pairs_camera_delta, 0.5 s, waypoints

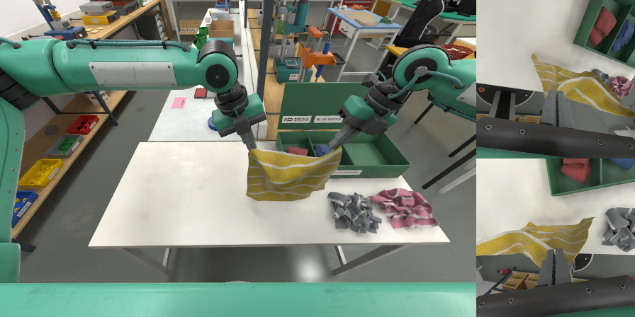R 258 -38 481, -34 62 71, 94 20 27, 2. L 33 -38 477, 34 61 71, 93 -36 -13, 2. Base. Head 0 49. Camera 632, 0 -66 -75

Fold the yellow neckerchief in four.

R: position x=-39 y=-22 z=-25 rotation rx=-0.6 ry=-1.0 rz=+2.5 grip=+3 | L: position x=-43 y=-21 z=-23 rotation rx=+0.9 ry=+3.6 rz=+0.3 grip=-2 | base forward=+0 left=+0 turn_left=+0.0
